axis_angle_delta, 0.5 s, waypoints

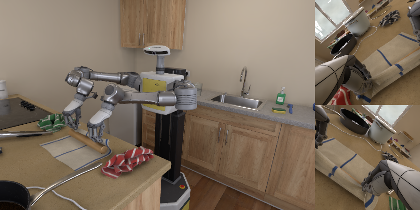R 679 -102 981, -9 0 -100, 100 0 -9, 0, tips 18 46 135, 27 56 136, 6 53 135, -11 51 132. L 681 109 981, -10 0 -100, -100 0 10, 0, tips 18 -45 133, 24 -59 135, 7 -60 135, -11 -55 132. Base. Camera 1168 821 1400, -77 -57 -28, -61 79 4

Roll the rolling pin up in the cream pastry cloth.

right position: 1.9 0.0 -0.2; rotation: 0.19 0.98 -0.01 2.1; thumb: 0.5 4.0 -2.3; index: -0.9 -2.6 -1.3; middle: 0.0 -1.0 -0.5; ring: 0.0 0.0 0.0
left position: 2.1 0.0 -0.1; rotation: -0.03 1.00 -0.01 1.8; thumb: 0.0 -0.8 -0.3; index: -0.1 0.7 -0.2; middle: 0.0 0.4 -0.2; ring: 0.0 0.0 0.0
base: 0.0 0.0 0.0
